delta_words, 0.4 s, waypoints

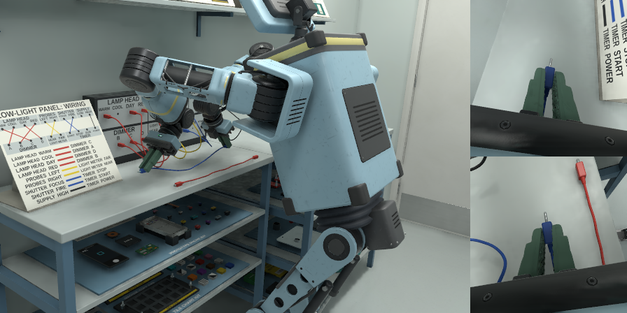R -13 423 1674, 36 79 49, 79 1 -61, 11. L -257 423 1336, -44 67 -60, -81 0 59, 11. Base. Camera 1338, 1 27 96, 100 -5 0

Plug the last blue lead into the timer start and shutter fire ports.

R right 0 tipaway 0 close 11 L near 1 tipaway 0 close 11 B500474500
